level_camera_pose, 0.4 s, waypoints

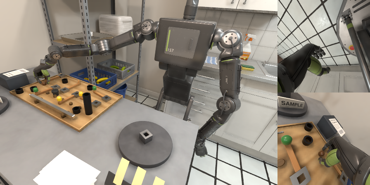R -579 447 812, -2 100 0, -100 -2 2, 19, tips 15 23 124, 15 71 126, 6 44 74, -9 40 65, -22 39 59. L 512 865 702, 45 49 74, -13 -79 60, 50, tips 15 -14 125, 21 -79 126, 4 -80 125, -12 -80 122, -28 -82 109. Base. Camera 1327, 4 51 86, 100 -7 0
R355612453498600500400498502019t500500500i500500500m500500500r500500500l500500500 L628716425545549574487421560050t500500500i500500500m500500500r500500500l500500500 B500500500

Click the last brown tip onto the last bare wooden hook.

R355612453497600501400497502009t500506500i500492500 L628716426545550575487421560050t500501500m500501500
